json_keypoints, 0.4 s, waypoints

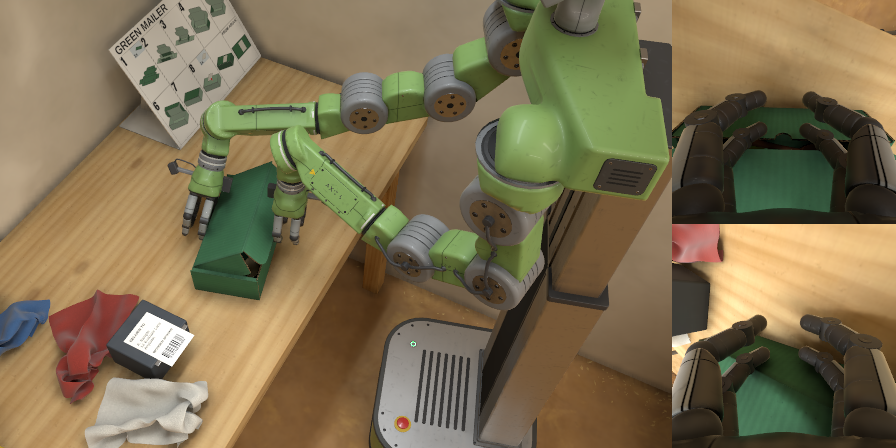R 687 24 876, 16 54 -83, 13 -84 -52, 31, tips 19 -23 147, 18 23 146, -18 23 147, -18 -23 147. L 474 8 908, 5 1 -100, -2 100 1, 34, tips 18 25 147, 18 -25 146, -18 -25 147, -18 25 147. Base. Camera 232 900 2113, 10 -61 -79, -98 -19 2
{"right": {"points": [667.1, -40.4, 975.7, 683.4, 45.4, 889.6, 689.8, 2.4, 863.0], "thumb": [18.8, -23.5, 146.8], "index": [18.4, 23.5, 146.4], "middle": [-18.4, 23.1, 146.6], "ring": [-18.4, -23.4, 147.1]}, "left": {"points": [468.3, 7.0, 1027.4, 474.0, 34.9, 907.8, 474.9, -18.7, 907.4], "thumb": [18.2, 25.0, 146.9], "index": [18.4, -24.6, 146.3], "middle": [-18.4, -25.5, 147.2], "ring": [-18.4, 25.0, 146.8]}, "base": [0.0, 0.0, 0.000]}

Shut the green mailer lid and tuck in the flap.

{"right": {"points": [664.9, -39.5, 975.2, 681.6, 45.9, 888.8, 687.8, 2.9, 862.4], "thumb": [18.9, -23.3, 146.8], "index": [18.4, 24.0, 146.6], "middle": [-18.4, 22.5, 146.6], "ring": [-18.4, -22.5, 146.2]}, "left": {"points": [462.0, 7.1, 1037.5, 468.0, 34.6, 917.8, 469.6, -19.1, 917.6], "thumb": [18.2, 24.6, 146.9], "index": [18.4, -24.7, 146.3], "middle": [-18.4, -25.6, 146.1], "ring": [-18.4, 24.4, 146.8]}, "base": [-0.1, 0.0, 0.000]}
